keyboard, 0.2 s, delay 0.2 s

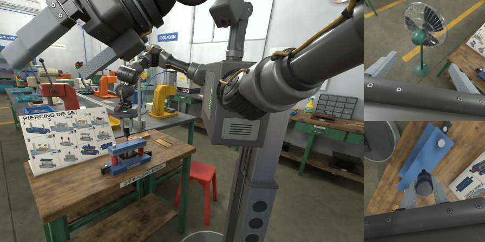R -275 332 872, 0 100 0, -100 0 -10, 31. L -169 6 255, -80 60 -3, 8 15 99, 110. Base. Camera 536, 2 29 96, 100 -6 0

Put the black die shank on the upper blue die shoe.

R> x31
